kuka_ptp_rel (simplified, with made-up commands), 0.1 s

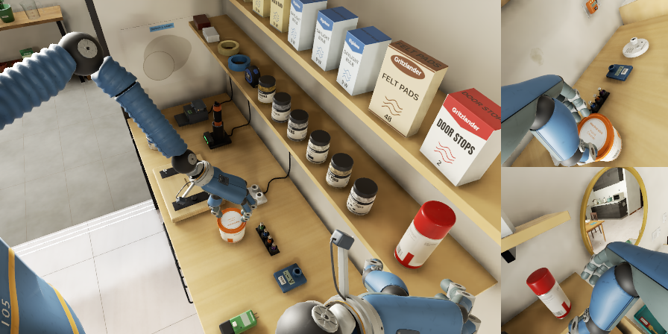R joints 133 43 39 111 43 47 -19, 843 -287 1474, 59 48 -65, 63 -78 0, 99, tips 26 12 198, 42 138 200, 11 137 199, -19 65 106. L joints 101 34 28 93 11 16 -76, 718 302 1014, 4 7 -100, -89 46 0, 68, tips 26 -28 198, 41 -122 200, 11 -122 200, -18 -65 106. Torso joints 600. Camera 454 -408 2079, 30 62 -73, 90 -43 0

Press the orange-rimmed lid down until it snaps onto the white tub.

R: GRIP(99.6)
L: PTP_REL {A1 -0.09, A2 -0.03, A3 -0.03, A4 -0.33, A5 0.35, A6 -0.51, A7 0.31}
L: GRIP(68.2)
